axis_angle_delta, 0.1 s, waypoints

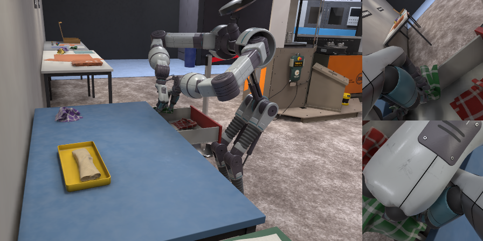R 579 -91 831, 20 -41 -89, 1 91 -42, 0, tips 21 47 153, 28 64 155, 5 60 154. L 500 -93 833, 19 -16 -97, 0 99 -16, 0, tips 19 -45 153, 32 -62 155, 5 -63 154. Base. Camera 1183 1773 1433, -36 -87 -33, -93 37 4

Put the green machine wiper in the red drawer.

right position: 0.0 1.5 -1.3; rotation: 0.30 -0.44 0.85 0.1; thumb: 0.5 3.2 -1.4; index: 0.1 -2.4 -1.1; middle: 0.2 -1.0 -0.6
left position: 0.0 1.5 -1.4; rotation: 0.77 0.36 0.52 0.1; thumb: 0.6 -3.3 -1.4; index: -0.4 2.2 -1.0; middle: 0.1 1.0 -0.5
base: 0.0 0.1 0.0
